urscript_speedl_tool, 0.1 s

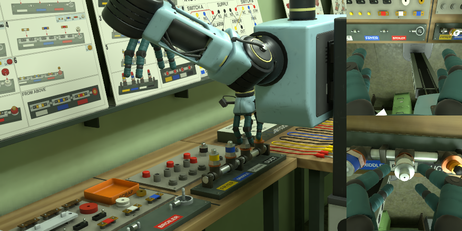R 212 494 1742, 7 100 -5, 54 0 84, 40, tips 18 -28 131, 19 28 131, -19 26 131, -19 -27 131. L -67 209 1404, 0 100 0, 60 0 80, 112, tips 19 66 131, 19 -66 131, -19 -66 131, -19 66 131. Base. Camera 597, -1 23 97, 100 5 0

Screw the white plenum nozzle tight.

speedl(in_tool([0.001, 0.043, 0.000, -0.12, -0.04, -2.05]), a=5) # right
rq_move(164) # right
set_thumb([0.000, 0.000, 0.000]) # right
set_index([0.000, 0.000, 0.000]) # right
set_middle([0.000, 0.010, 0.001]) # right
set_ring([0.000, 0.000, 0.000]) # right
speedl(in_tool([0.000, 0.000, 0.000, 0.00, 0.00, 0.00]), a=5) # left
rq_move(0) # left
set_thumb([0.000, 0.000, 0.000]) # left
set_index([0.000, 0.000, 0.000]) # left
set_middle([0.000, 0.000, 0.000]) # left
set_ring([0.000, 0.000, 0.000]) # left
set_base([0.000, 0.000, 0.00])
